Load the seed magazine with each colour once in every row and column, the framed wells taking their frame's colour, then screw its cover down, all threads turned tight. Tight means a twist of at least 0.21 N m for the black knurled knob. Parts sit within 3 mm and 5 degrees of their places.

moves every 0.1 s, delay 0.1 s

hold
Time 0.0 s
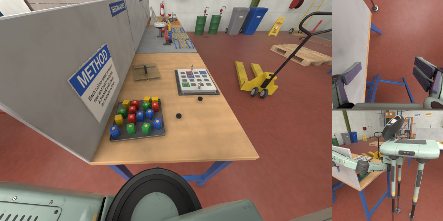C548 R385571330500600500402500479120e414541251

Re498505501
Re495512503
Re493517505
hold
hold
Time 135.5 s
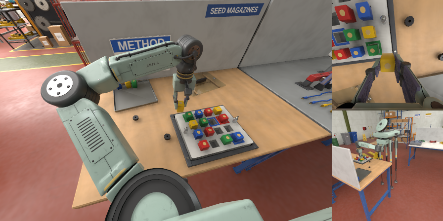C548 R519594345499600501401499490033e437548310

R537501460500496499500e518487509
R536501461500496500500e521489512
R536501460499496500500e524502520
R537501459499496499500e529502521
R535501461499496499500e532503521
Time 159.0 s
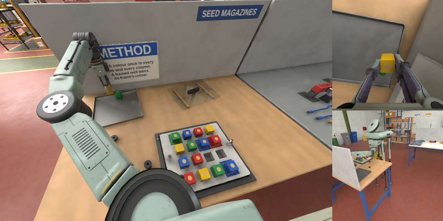C548 R412598391500600500451500587033e428561305

R535486473500490500500e480492470
R543495468499488499500e481489465
R547501465499487499500e484487467
R546502465499487499500e488490472
R546502466499487499500
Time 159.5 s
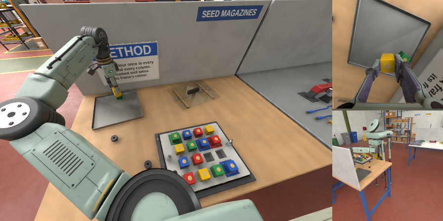C548 R430593377499600501437499578033e420554290

R546501466499487498500
R547501466499487499500e494495482
R546502465499487499500e496492484
R546501466499487499500e498491487
R547501466500487499500e500490490
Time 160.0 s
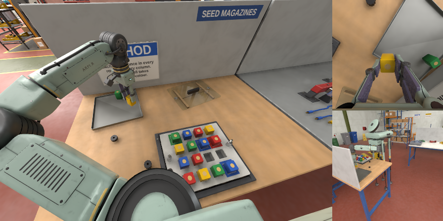C548 R456594357499600500419499559033e416550279

R547501466500487499500e500496495
R547501465499487499500
R546502466499487499500
R546501467499487499500
R547501466499487499500
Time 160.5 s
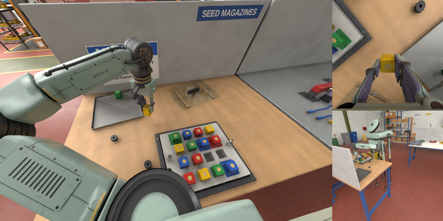C548 R480594339498600500408498538033e417545276

R547501466500487499500e506499515
R547501466500487499500e506503521
R547501466499487498500e511503527
R546501466499487499500e515501531
R546502466499487499500e520502536
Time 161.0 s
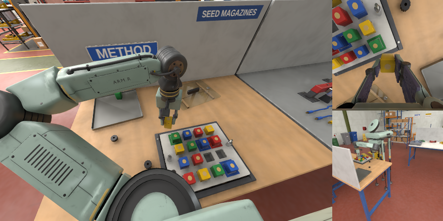C548 R502594323499600500402499517033e422543285

R546501466500487499500e525502540
R547501466500487499500e532498541
R547501466499487499500e539498544
R546501466499487499500e546503547
R544501468499488499500e550507546
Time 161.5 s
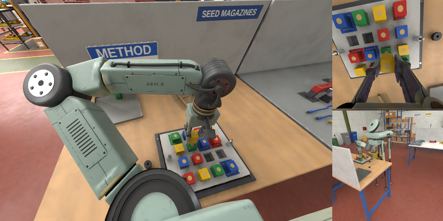C548 R529595303499600500400499491033e437542305

R538501472499490499500e549505537
R529500479500492499500e539505527
R518500487500495499500e525503515
R508500494
R502500498
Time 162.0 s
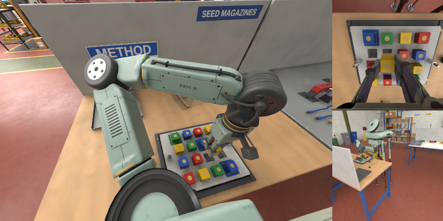C548 R544595292500600500403500477033e459543322

hold
hold
R500505500
R500511499
R500519499
R500525500
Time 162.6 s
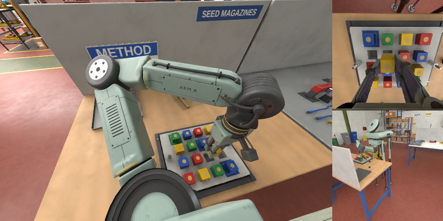C548 R544598292500600500403500477033e460544323

R500525500
R500522499
R500517499
R500512500
R500507500
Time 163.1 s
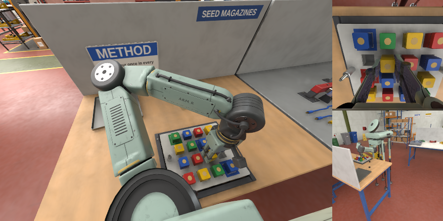C548 R544610291500600500403500477033e460548325

R500502500
hold
hold
R500501500500500500510
R500501500500500500508
hold
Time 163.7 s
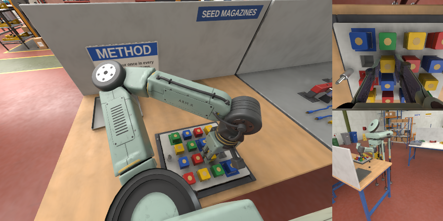C548 R544611291500600500403500477035e460549325

hold
R500496500
R500490500
R498480502
R495468504
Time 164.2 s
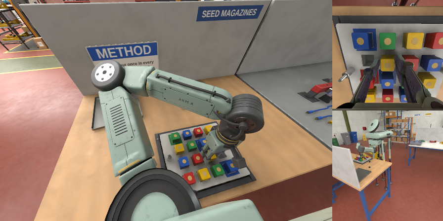C548 R544608291500600500403500477041e460548325

R486469512
R471483524500501500500
R461495533500502500500
R456500536e451526473
R457501535500502501500e454511465
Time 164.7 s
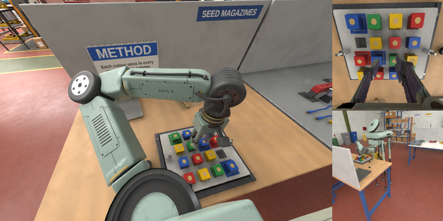C548 R531598302501600500402501479041e446553318

R456502535500502501500e457499457
R456502536500502501500e464497458
R456502536501502501500e470497460
R457501536501502501500e477496465
R457501535e481501471
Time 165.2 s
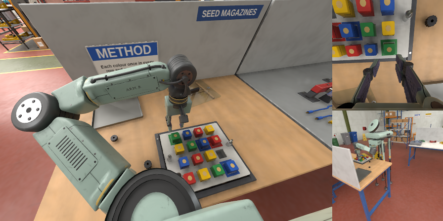C548 R508599321501600499402500482041e424555297

R456502536501502501500e486495472
R456502536e489497477
R457501536501502501500e492503486
R456502536500502500500e493507490
R457502536500502500500e498492490
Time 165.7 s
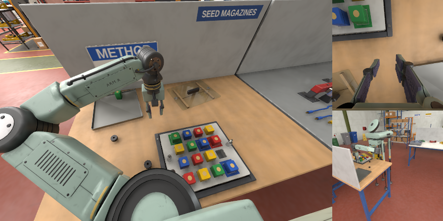C548 R485600340500600499401500486041e417556285

R457502536501502501500e500490493
R456501536501502501500e500498499
R456502537501502501500e500506504
R458502536501502501500e502505508
R457502536501502501500e504505511
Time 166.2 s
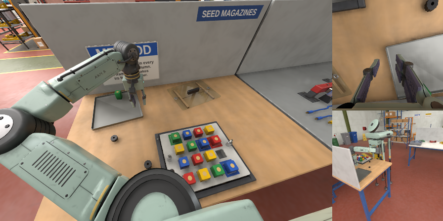C548 R462600359500600499401500489041e416556283

R456501537e505504512
R457502536501502501500e507504516
R456502537501502501500e510502521
R458502536501502501500e512502522
R460501535501502501500e514502523
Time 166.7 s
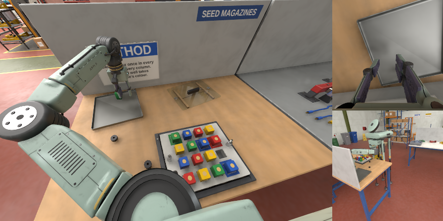C548 R439601378501600499400501493041e419558291

R461501533e517501527
R470501526501501501500
R479501519501501501500
R489500510
R496500505
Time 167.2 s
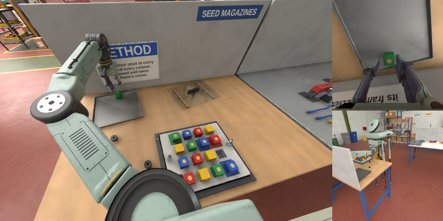C548 R423601391501600499400501495041e427559303

hold
hold
hold
hold
R500504500
R500510500500499500500
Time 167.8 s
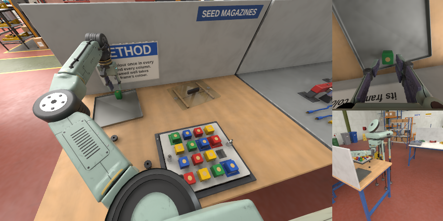C548 R423601392500600500400500495041e428559304

R500517500
R500522500500499500500
R500519500
R500512500
R501506500
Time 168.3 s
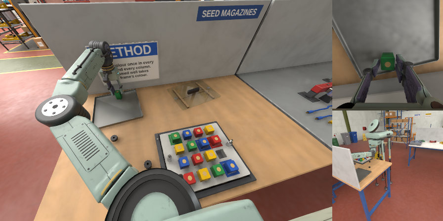C548 R423610392500600500400500494041e426563303

hold
R500500500
hold
R500500500500500500486
hold
hold
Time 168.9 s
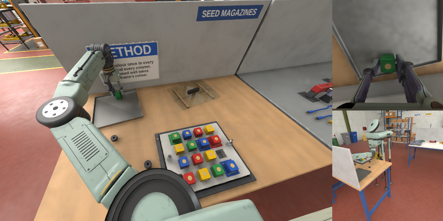C548 R423611392500600500400500494040e426564303

hold
hold
hold
R500499500500500500493
R500493500500500500504
R500485500e503489501
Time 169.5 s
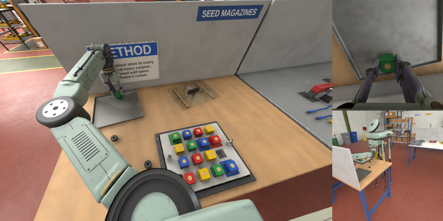C548 R423611392500600500400500494033e426564303

R500472500e506481503
R502462498
R513463490
R526471482500499500500
R536485474
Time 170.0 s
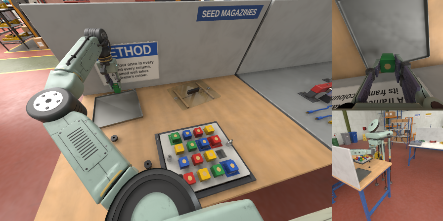C548 R426595389500600500400500494033e428556302

R543496469499498500500e485496475
R546501467e487496477
R546502467499498499500e489498480
R547501467e492498485
R547501466499498499500e494498488
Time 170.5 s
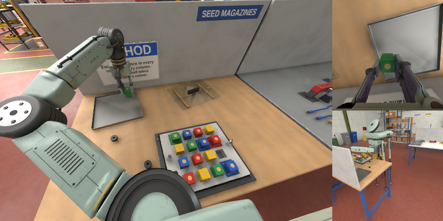C548 R449593373499600501400499490033e421553291

R547501467499498499500e496497491
R548501466499498499500e498495493
R546501467e500494496
R546501467500498499500e502494499
R546501467e504493502
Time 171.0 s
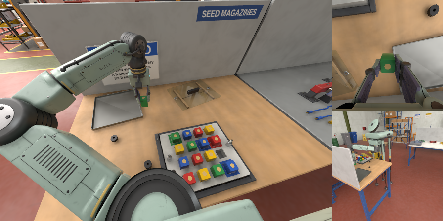C548 R472594357499600500401499488033e419551286

R547501467499498499500e506491505
R547501467e508490508
R546501468499498499500e510489510
R547501467e512488513
R548501467500498499500e515489517
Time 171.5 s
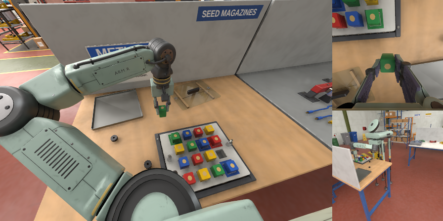C548 R498594338499600500401499484033e423545289

R548501466e517500526
R546501467499499499500e520503530
R546501467499498499500e526506536
R548501467e532502537
R548501467500498499500e538504539
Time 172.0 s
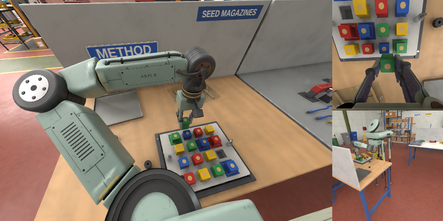C548 R523594320499600500402499481033e433543302

R547501467e542499535
R546500467499499499500e547501535
R546500467499498499500e552499532
R544501470e554504530
R538501474500499500500e549499521
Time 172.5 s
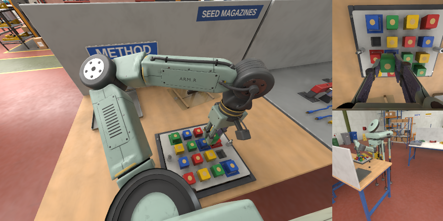C548 R547595302499600500402499478033e457543321

R528501480e536496512
R517500488500499499500e522502508
R508500494e510506506
hold
hold
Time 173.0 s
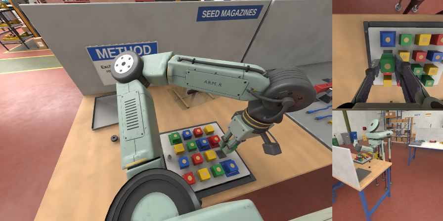C548 R558595295500600500403500477033e475543328

hold
R500504501
R500511501
R500520500
R500525500
R500526500
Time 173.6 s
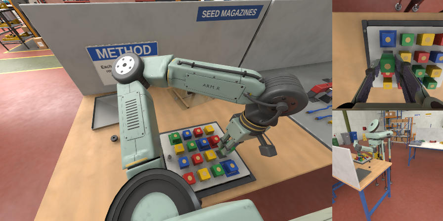C548 R558598295500600500403500477033e475545329

R500522500
R500517500
R500512500
R500506500
hold
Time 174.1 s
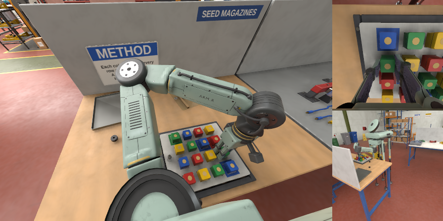C548 R558611295500600500403500477033e475550331

hold
R500500500500500500510
R500500500500500500508
hold
hold
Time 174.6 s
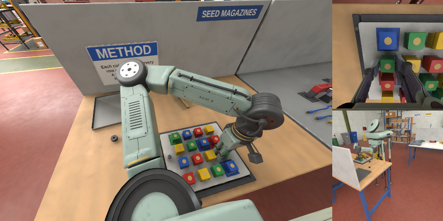C548 R558611295500600500403500477041e475550331

R500499500
R500494500
R500486500
R500475501
R500467505500501500500
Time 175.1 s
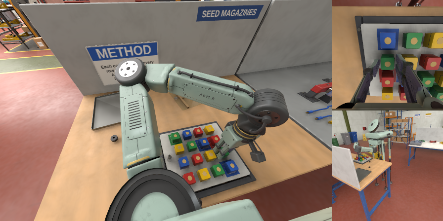C548 R558608295500600500403500477041e475549330

R498473517500506500500
R497483531500512500500
R495495542499516501500
R495502547500517501500e488517502
R495504550500518500500e488516501
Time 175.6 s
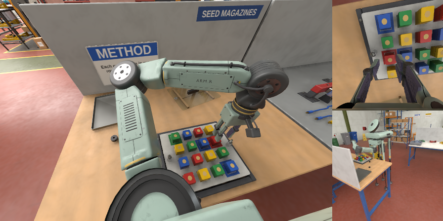C548 R556597309500600499400499495041e471551330

R494504551501519500500e488504497
R494505552501519500500e490499496
R494504551501518500500
R495504551501519500500e499509502
R495504550501519500500e500497499
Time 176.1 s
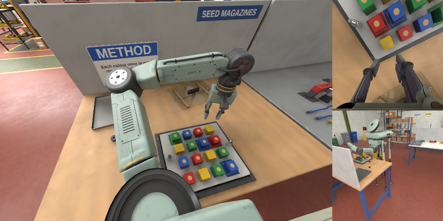C548 R554599336500600499404500529041e466555329

R495503551501519500500e501495499
R494503552501518500500e506502503
R495504550501518500500e508508505
R495504551502519500500e511509506
R495504551501519500500e514507506
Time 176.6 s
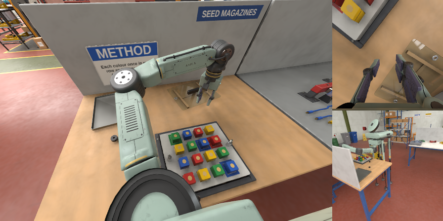C548 R551601360500600499418500557041e468557331

R495504551501519500500e517505506
R495504551501519500500e520504506
R495504550502518500500e522504506
R496504547502517500500e525503506
R496503542501515500500e527501505
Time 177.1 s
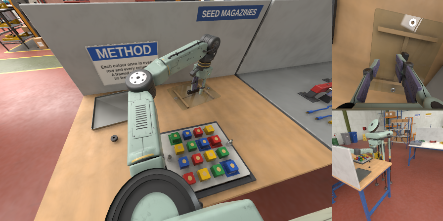C548 R548603390500600499444500583041e478560334

R498502532501512500500
R499501519502507500500
R500501509
R500500503501501500500
hold
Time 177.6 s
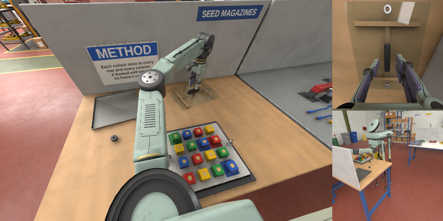C548 R546604402500600500457500590041e488561336

R501500500
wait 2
R500505500
R500510499
R500518499
R501523499
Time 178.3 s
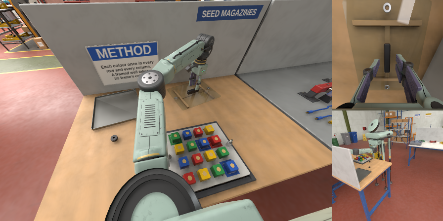C548 R547606402500600500458500591041e487562336

R500521499
R500514500
R500507500
hold
hold
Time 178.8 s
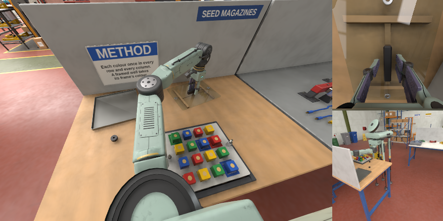C548 R547614401500600500458500591041e486567336

hold
R500499500500500500466
hold
hold
hold
hold
